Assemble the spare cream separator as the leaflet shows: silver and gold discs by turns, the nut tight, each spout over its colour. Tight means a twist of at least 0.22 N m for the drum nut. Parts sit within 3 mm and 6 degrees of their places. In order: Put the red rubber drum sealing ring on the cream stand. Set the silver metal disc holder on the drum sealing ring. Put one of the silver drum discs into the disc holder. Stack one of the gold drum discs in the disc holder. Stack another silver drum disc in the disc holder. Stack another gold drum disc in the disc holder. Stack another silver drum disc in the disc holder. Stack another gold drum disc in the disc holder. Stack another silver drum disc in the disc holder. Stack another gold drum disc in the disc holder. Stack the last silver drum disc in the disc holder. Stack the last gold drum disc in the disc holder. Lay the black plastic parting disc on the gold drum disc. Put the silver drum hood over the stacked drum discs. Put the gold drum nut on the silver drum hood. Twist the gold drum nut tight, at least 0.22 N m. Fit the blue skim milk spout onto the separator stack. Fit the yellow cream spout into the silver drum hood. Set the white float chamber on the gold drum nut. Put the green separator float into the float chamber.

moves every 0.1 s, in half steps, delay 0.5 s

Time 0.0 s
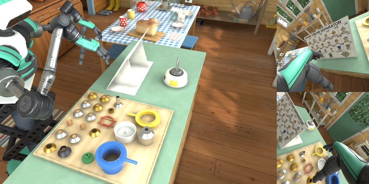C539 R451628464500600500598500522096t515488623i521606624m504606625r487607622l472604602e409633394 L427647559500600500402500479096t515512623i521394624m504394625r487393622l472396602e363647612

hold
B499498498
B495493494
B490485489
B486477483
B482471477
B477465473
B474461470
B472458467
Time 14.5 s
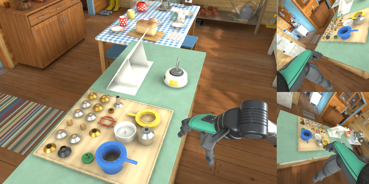C539 R540628347500600500444500583096t515488623i521606624m504606625r487607622l472604602e621633330 L460647290500600500555500417096t515512623i521394624m504394625r487393622l472396602e431647213

B504459570
B504461565
B503463560
B503467555
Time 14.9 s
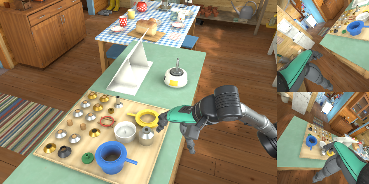C539 R526628353500600500426500567096t515488623i521606624m504606625r487607622l472604602e609633357 L462647279500600500574500432096t515512623i521394624m504394625r487393622l472396602e453647197

B502471549
B503475542
B502479536
B501483529
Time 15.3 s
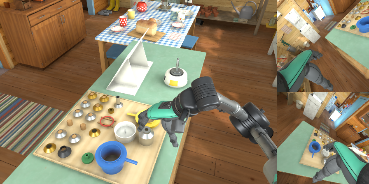C539 R513628356500600500414500551096t515488623i521606624m504606625r487607622l472604602e593633377 L465647270500600500586500448096t515512623i521394624m504394625r487393622l472396602e473647189

B500487522
B501491514
B501495507
B503493497
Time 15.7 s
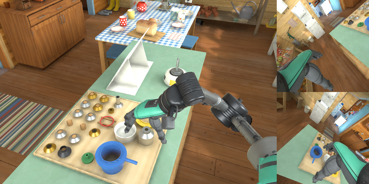C539 R505628357500600500408500539096t515488623i521606624m504606625r487607622l472604602e580633388 L469647265500600500592500460096t515512623i521394624m504394625r487393622l472396602e488647185

B508482485
B514468472
B518457463
B520453460
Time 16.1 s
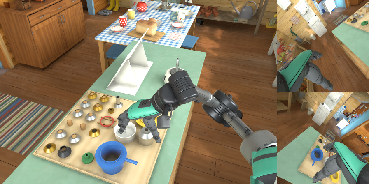C539 R501628356500600500406500534096t515488623i521606624m504606625r487607622l472604602e574633393 L470647263500600500594500466096t515512623i521394624m504394625r487393622l472396602e496647184

B518457463
B514468472
B507484485
B502495495
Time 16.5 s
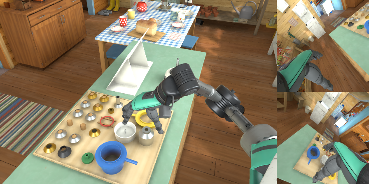C539 R505628369500600501408500539096t515488623i521606624m504606625r487607622l472604602e578633401 L469647278500600501592501461096t515512623i521394624m504394625r487393622l472396602e492647195

B500499499
B501498499
B502497498
B502496497
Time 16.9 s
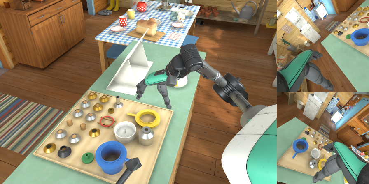C539 R514629396500600499412500547096t515488623i521606624m504606625r487607622l472604602e591633420 L470647308500600499588500453096t515512623i521394624m504394625r487393622l472396602e485647224

B502495496
B502495495
B503495495
B503494495
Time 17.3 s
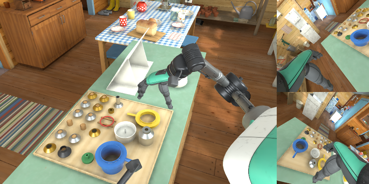C539 R515628395500600500412500547096t515488623i521606624m504606625r487607622l472604602e592633422 L471647308500600500588500452096t515512623i521394624m504394625r487393622l472396602e484647226

B504492494
B504492493
B504491492
B504491492
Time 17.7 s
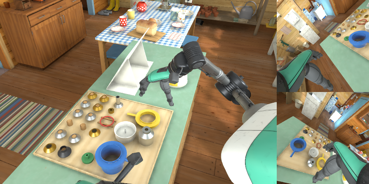C539 R517628399500600500413500549096t515488623i521606624m504606625r487607622l472604602e594633424 L471647312500600500587500451096t515512623i521394624m504394625r487393622l472396602e484647230

B504490492
B504491491
B505490491
B505490491
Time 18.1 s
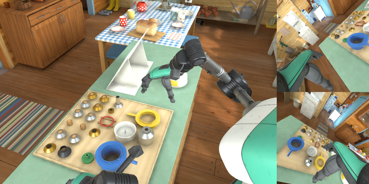C539 R519629404500600500413500550096t515488623i521606624m504606625r487607622l472604602e596633427 L471647318500600500586500449096t515512623i521394624m504394625r487393622l472396602e483647235

B505489491
B505490491
B505490491
B504490492
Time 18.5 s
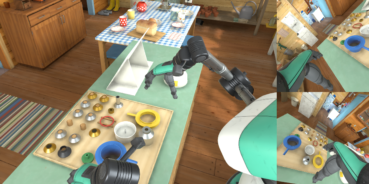C539 R522628410500600500415500552096t515488623i521606624m504606625r487607622l472604602e600633431 L472647325500600500585500447096t515512623i521394624m504394625r487393622l472396602e482647241

B504490492
B504490492
B505490492
B504491492
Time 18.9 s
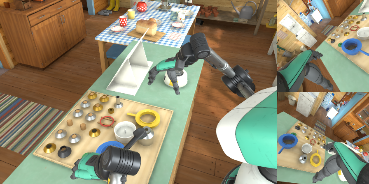C539 R525629416500600500416500554096t515488623i521606624m504606625r487607622l472604602e603633435 L473647333500600500584500445096t515512623i521394624m504394625r487393622l472396602e480647249

B504492492
B503492493
B504493494
B503494495
